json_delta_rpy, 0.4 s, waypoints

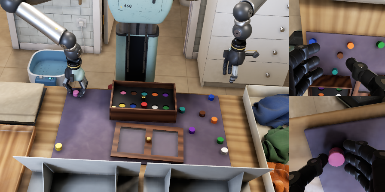R 308 -288 33, 1 1 -100, 10 99 1, 25, tips 0 -23 146, 23 19 147, 0 20 147, -23 19 147. L 405 405 233, -1 0 -100, 100 -3 -1, 43, tips 0 24 145, 23 -35 147, 0 -36 146, -23 -30 146. Base. Camera 1822 -46 1314, -76 4 -65, 1 100 6

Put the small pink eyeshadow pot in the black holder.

{"right": {"position": {"x": 0.0, "y": 0.0, "z": 0.1}, "grip": 0.07, "thumb": {"thumb_x": 0.0, "thumb_y": 6.4, "thumb_z": -2.9}, "index": {"index_x": 0.0, "index_y": -1.2, "index_z": 0.0}, "middle": {"middle_x": 0.0, "middle_y": -7.1, "middle_z": -1.9}, "ring": {"ring_x": 0.0, "ring_y": -1.2, "ring_z": 0.0}}, "left": {"position": {"x": -0.2, "y": 0.0, "z": 0.0}, "thumb": {"thumb_x": 0.0, "thumb_y": -0.4, "thumb_z": -0.3}, "index": {"index_x": 0.0, "index_y": 0.0, "index_z": 0.1}, "middle": {"middle_x": 0.0, "middle_y": 0.1, "middle_z": 0.0}, "ring": {"ring_x": 0.0, "ring_y": -0.4, "ring_z": -0.2}}, "base": {"forward": 0.1, "left": -0.1, "turn_left": 0.0}}
